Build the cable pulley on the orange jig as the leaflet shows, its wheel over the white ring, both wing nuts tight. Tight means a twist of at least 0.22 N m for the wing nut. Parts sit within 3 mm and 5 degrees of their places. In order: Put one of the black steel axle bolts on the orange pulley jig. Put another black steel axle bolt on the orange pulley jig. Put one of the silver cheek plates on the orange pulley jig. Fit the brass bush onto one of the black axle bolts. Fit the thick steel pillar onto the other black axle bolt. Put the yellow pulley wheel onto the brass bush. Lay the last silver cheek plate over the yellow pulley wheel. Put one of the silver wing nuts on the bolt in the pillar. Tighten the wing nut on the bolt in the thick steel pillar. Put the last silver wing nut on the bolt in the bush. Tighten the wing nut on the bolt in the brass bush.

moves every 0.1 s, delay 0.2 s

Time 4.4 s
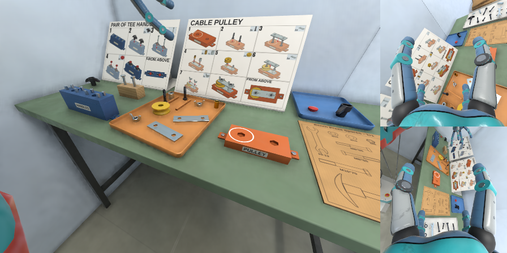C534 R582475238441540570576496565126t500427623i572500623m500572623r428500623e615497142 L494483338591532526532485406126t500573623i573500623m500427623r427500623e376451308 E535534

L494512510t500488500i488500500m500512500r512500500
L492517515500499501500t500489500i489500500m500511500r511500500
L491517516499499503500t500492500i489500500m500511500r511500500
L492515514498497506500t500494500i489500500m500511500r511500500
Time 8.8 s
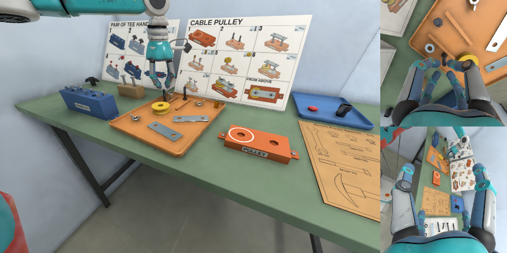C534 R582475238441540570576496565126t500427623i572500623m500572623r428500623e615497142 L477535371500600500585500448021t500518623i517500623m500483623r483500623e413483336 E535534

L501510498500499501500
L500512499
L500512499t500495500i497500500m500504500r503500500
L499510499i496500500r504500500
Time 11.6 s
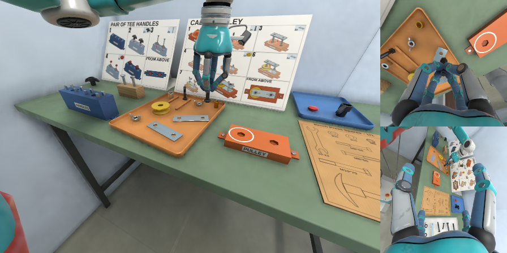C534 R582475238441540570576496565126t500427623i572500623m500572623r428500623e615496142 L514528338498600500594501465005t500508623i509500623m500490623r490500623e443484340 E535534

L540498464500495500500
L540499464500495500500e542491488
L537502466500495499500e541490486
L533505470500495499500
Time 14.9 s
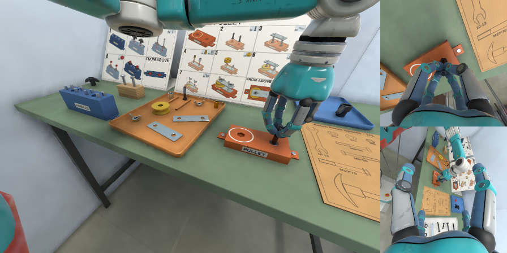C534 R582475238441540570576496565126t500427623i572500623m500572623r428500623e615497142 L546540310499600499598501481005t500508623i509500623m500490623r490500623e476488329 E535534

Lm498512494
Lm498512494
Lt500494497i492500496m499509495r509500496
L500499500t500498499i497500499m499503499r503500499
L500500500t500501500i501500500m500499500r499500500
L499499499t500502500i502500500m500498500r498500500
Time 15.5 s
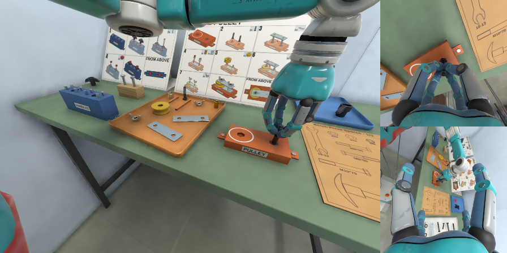C534 R582475238441540570576496565126t500427623i572500623m500572623r428500623e615497142 L546540310499600499598501481005t500508623i509500623m500490623r490500623e476488329 E535534

L499497499t500503500i503500500m500497500r497500500
L500488500t500504500i504500500m500496500r496500500
L499478501t500507500i507500500m500494500r494500500
L495471506500499500500
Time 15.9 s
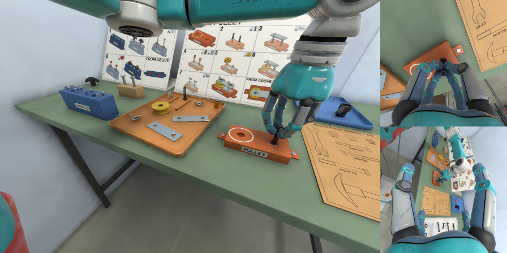C534 R582475238441540570576496565126t500427623i572500623m500572623r428500623e615497142 L546540310499600499598501481009t500511624i511500623m500488624r488500624e476488329 E535534

L489470513500498500500i504500500
L480478526500498500500
L473490536500497500500
L468497542500497500500
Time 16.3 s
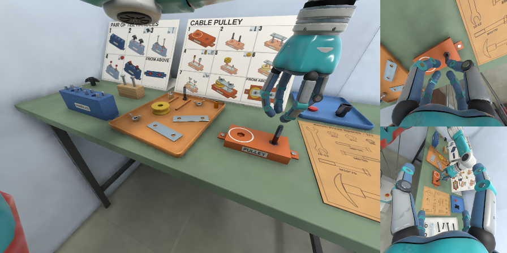C534 R582475238441540570576496565126t500427623i572500623m500572623r428500623e615497142 L544529313499600499598501483021t500517624i517500623m500483624r483500623e474482331 E535534

L468499543500497500500
L468499542500497500500
L468499542500497500500
L468499542500497500500
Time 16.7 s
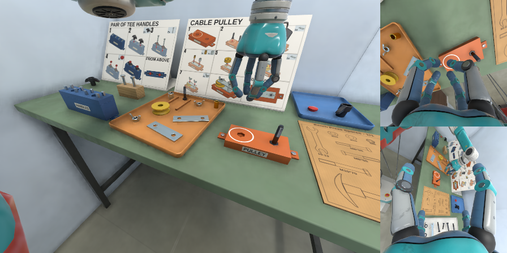C534 R582475238441540570576496565126t500427623i572500623m500572623r428500623e615497142 L531527330500600499599500487022t500518624i518500623m500482624r482500624e460480337 E535534

L468499542501497500500
L468498542501498500500
L468499543500498500500
L468499542500497500500
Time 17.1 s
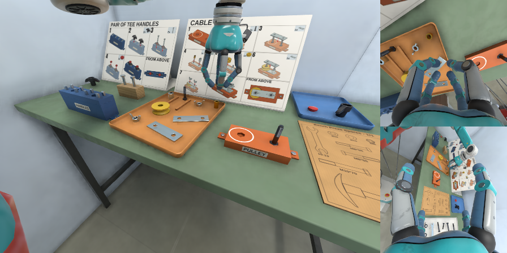C534 R582475238441540570576496565126t500427623i572500623m500572623r428500623e615497142 L518527348500600500600500491022t500518624i518500623m500482624r482500624e446479340 E535534

L468499542500497500500
L469502540501497500500
L473505536501497500500
L482511524
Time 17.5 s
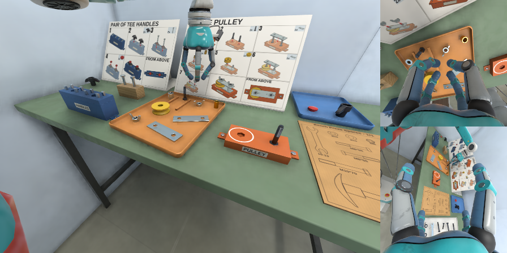C534 R582475238441540570576496565126t500427623i572500623m500572623r428500623e615497142 L504527367500600499600500495022t500518624i518500623m500482624r482500624e436477341 E535534

L491515511500499500500
L496512503
L498505501
L499501500
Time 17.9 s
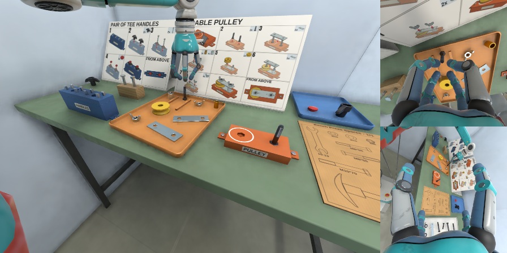C534 R582475238441540570576496565126t500427623i572500623m500572623r428500623e615497142 L496532378500600500600500498022t500518624i518500623m500482624r482500624e434478341 E535534

hold
hold
hold
hold
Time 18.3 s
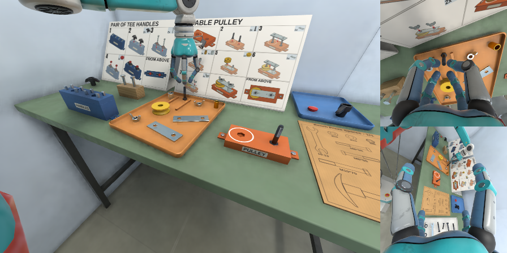C534 R582475238441540570576496565126t500427623i572500623m500572623r428500623e615497142 L496534379500600500600500498022t500518624i518500623m500482624r482500624e434479341 E535534

L500506499500499500500
L500513499
L499516499501499501500
L499514499t500495500i496500500m500506500r505500500
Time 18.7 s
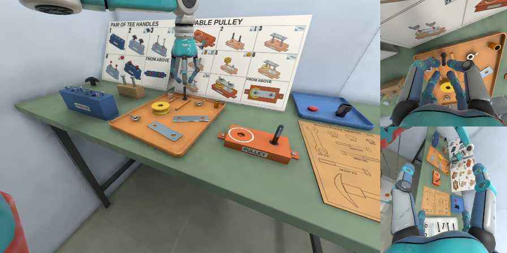C534 R582475238441540570576496565126t500427623i572500623m500572623r428500623e615497142 L496535379500600500600500499022t500518624i518500623m500482624r482500624e434480341 E535534

L500511499500500500500t500494500i495500500r506500500
L500508500t500494499i495500500m500507499r506500499
Lt500494499i494500500m500507499r506500499
Lt500494500i494500500m500506500r506500500
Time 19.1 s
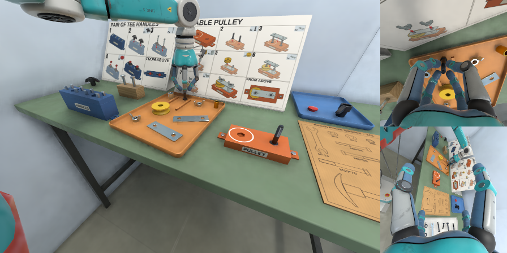C534 R582475238441540570576496565126t500427623i572500623m500572623r428500623e615497142 L496541378500600500600500500015t500514624i515500623m500485624r485500624e434483340 E535534

Lt500495500i494500500m500504500r505500500
Lt500501499i494500499m500500499r500500499
Lt500496498i495500497m500507496r506500497
Lt500492496i491500494m500512494r511500494
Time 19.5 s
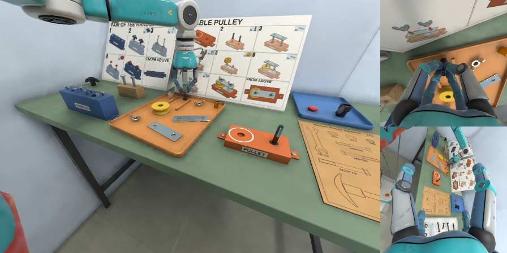C534 R582475238441540570576496565126t500427623i572500623m500572623r428500623e615497142 L496543378500600500600500499006t500509624i510500624m500489625r490500624e434483340 E535534

L499497499t500491496i491500494m500513494r512500494
L500489499
L500479499
L502472497
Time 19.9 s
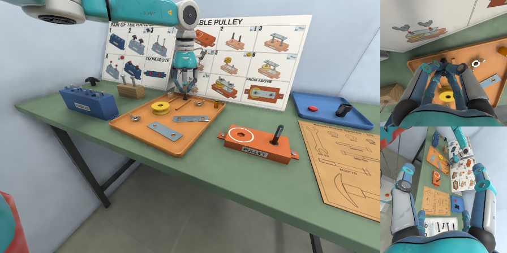C534 R582475238441540570576496565126t500427623i572500623m500572623r428500623e615497142 L496543378500600500600500499005t500509624i509500623m500490624r490500623e434483340 E535534

L504470492500501500500e498491501
L512476479500503500500
L519485466500504500500
L524492458500503500500
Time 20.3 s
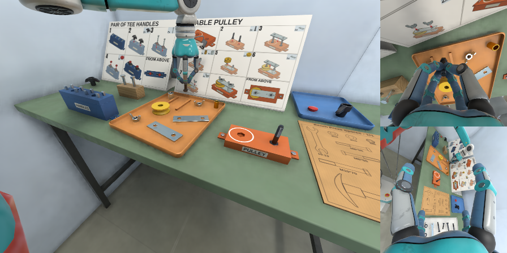C534 R582475238441540570576496565126t500427623i572500623m500572623r428500623e615497142 L497532377500600500600500499005t500509624i509500623m500490624r490500623e434479341 E535534

L526497454500503500500
L526499453500504500500
L526499453500504499500
L526498453500503499500
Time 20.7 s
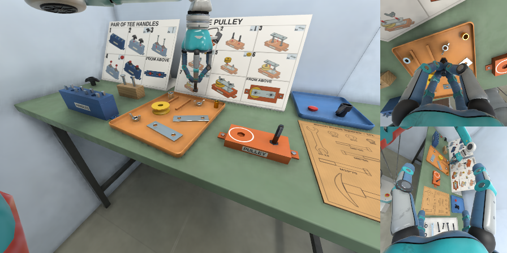C534 R582475238441540570576496565126t500427623i572500623m500572623r428500623e615496142 L506529360500600501600500494005t500509624i509500623m500490624r490500623e436479341 E535534

L527498453500503500500
L527499453500504500500
L526500454500504500500
L524502456500503500500
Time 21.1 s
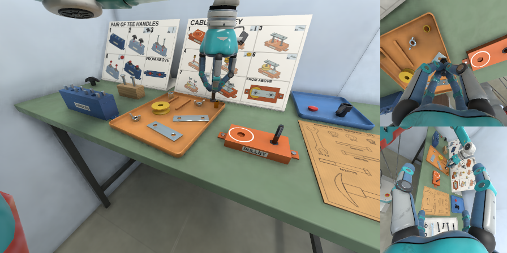C534 R582475238441540570576496565126t500427623i572500623m500572623r428500623e615496142 L518529340500600501599500488005t500509624i509500623m500490624r490500623e445481340 E535534

L522505460500503499500
L515509473500503499500
L507512487
L502511495
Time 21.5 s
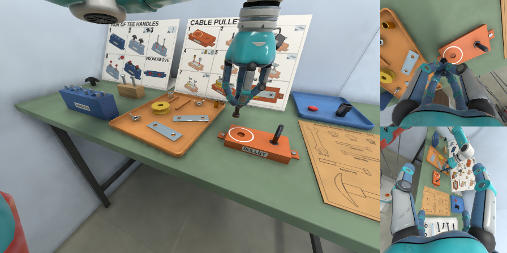C534 R582475238441540570576496565126t500427623i572500623m500572623r428500623e615496142 L528530321500600501599500483005t500509624i509500623m500490624r490500623e458483338 E535534

L500507497
L500503498500501500500
hold
hold
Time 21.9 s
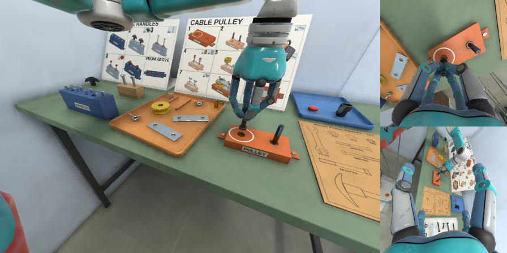C534 R582475238441540570576496565126t500427623i572500623m500572623r428500623e615496142 L530535317501600501598500482005t500509624i509500623m500490624r490500623e460486336 E535534

hold
hold
hold
Lm499512494
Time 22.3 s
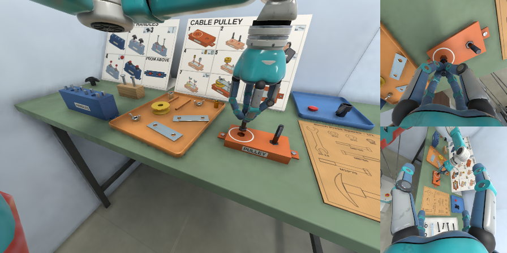C534 R582475238441540570576496565126t500427623i572500623m500572623r428500623e615496142 L530535317501600501598500481005t500509624i509500623m500490624r490500623e460486336 E535534

Lm499512494
Lm499512494
Lm499512494
L500499499m499512494
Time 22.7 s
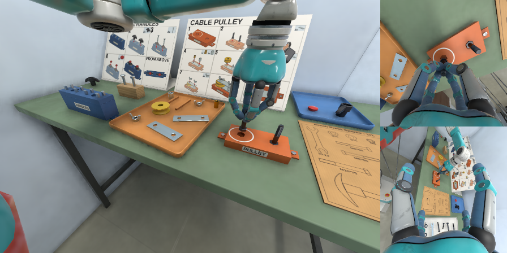C534 R582475238441540570576496565126t500427623i572500623m500572623r428500623e615496142 L530535317501600501598500481005t500509624i509500623m500490624r490500623e460486336 E535534

L500502500500500501500m499512494
L500505500499500502500m498512494
L500506500m498512494
L500505499499500501500i492500496m498512494
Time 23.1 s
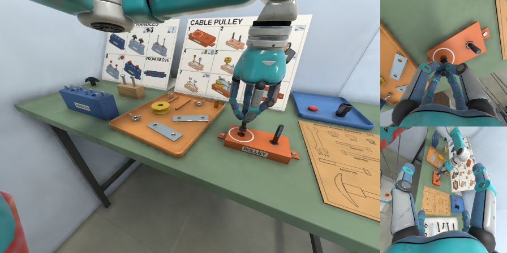C534 R582475238441540570576496565126t500427623i572500623m500572623r428500623e615496142 L530536317500600501598500481005t500509624i509500623m500490624r490500623e461487336 E535534

L500503499m498512494
L500502499m498512494
L500503500m498512493
L500503500m498512493
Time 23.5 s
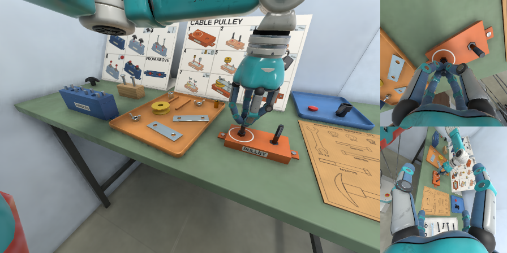C534 R582475238441540570576496565126t500427623i572500623m500572623r428500623e615496142 L530539317498600500598502481005t500509624i509500623m500490624r490500623e461488336 E535534

Lm498512494
Lm498512494
Lm498512494
Lm498512494
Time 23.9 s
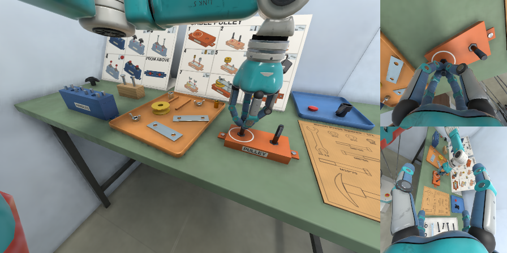C534 R582475238441540570576496565126t500427623i572500623m500572623r428500623e615496142 L531540317498600500598502481005t500509624i509500623m500490624r490500623e461489335 E535534

Lm498512494
Lm498512494
Lm498512494
Lm498512494
